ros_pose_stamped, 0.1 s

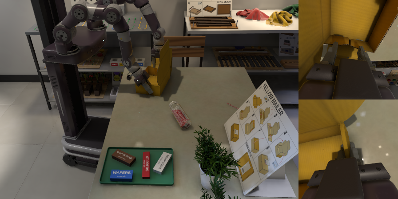R 518 -120 782, 58 -2 -81, -7 -100 -2, 14. L 514 111 829, 1 0 -100, -100 3 -1, 60. Base. Camera 891 -1395 1628, -24 79 -57, 96 27 -3
right_pose: {position: {x: 0.5184, y: -0.1203, z: 0.7816}, orientation: {x: -0.951, y: 0.035, z: -0.307, w: 0.001}}
right_gripper: {position: 0.0144}
left_pose: {position: {x: 0.5137, y: 0.1110, z: 0.8288}, orientation: {x: -0.697, y: 0.717, z: -0.003, w: 0.003}}
left_gripper: {position: 0.0600}
base: {forward: 0.0000, left: 0.0000, turn_left: 0.000}

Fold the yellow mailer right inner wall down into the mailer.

right_pose: {position: {x: 0.5174, y: -0.1215, z: 0.7681}, orientation: {x: -0.951, y: 0.039, z: -0.307, w: -0.001}}
right_gripper: {position: 0.0124}
left_pose: {position: {x: 0.5124, y: 0.1108, z: 0.8221}, orientation: {x: -0.696, y: 0.718, z: 0.002, w: -0.002}}
left_gripper: {position: 0.0602}
base: {forward: 0.0000, left: 0.0001, turn_left: 0.000}
